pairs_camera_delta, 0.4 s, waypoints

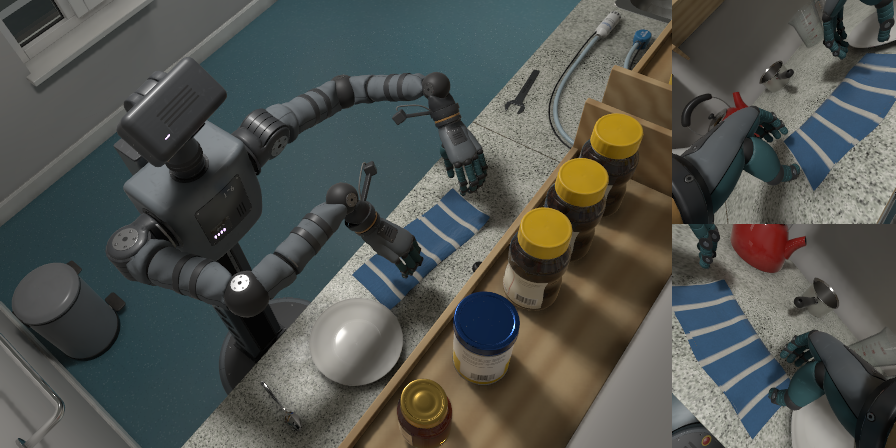R 129 68 1298, 8 50 86, 92 29 -25, 51, tips 15 14 124, 21 80 125, 4 80 125, -13 80 122, -28 82 109. L 281 -98 1383, 20 68 70, -34 -62 70, 52, tips 15 -13 125, 21 -80 126, 4 -81 126, -12 -81 121, -28 -83 109. Camera 2136, -14 -56 -82

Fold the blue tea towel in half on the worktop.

R: position x=+4 y=-41 z=+20 rotation rx=-5.2 ry=-9.3 rz=-24.3 grip=-1 thumb thumb_x=+0 thumb_y=+1 thumb_z=+0 index index_x=+0 index_y=+0 index_z=+0 middle middle_x=+0 middle_y=+0 middle_z=+0 ring ring_x=+0 ring_y=+0 ring_z=+0 little little_x=+0 little_y=+0 little_z=+0 | L: position x=+0 y=+30 z=-24 rotation rx=+6.5 ry=+15.2 rz=+20.9 thumb thumb_x=+0 thumb_y=+0 thumb_z=+0 index index_x=+0 index_y=+0 index_z=+0 middle middle_x=+0 middle_y=+0 middle_z=+0 ring ring_x=+0 ring_y=+0 ring_z=+0 little little_x=+0 little_y=+0 little_z=+0
